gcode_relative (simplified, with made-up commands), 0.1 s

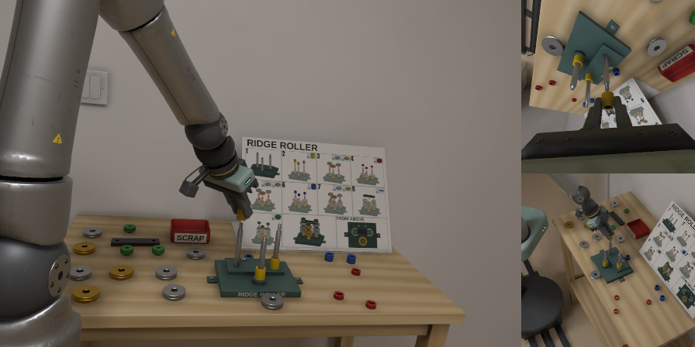R 531 31 1000, 57 -4 -82, 7 100 0, 20. Base. Camera -213 -494 1319, 81 53 -25, 57 -81 12

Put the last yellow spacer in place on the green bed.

G91 G1 X-0.4 Y-0.1 Z-5.1 A0.0 B0.0 C0.0 S9.8
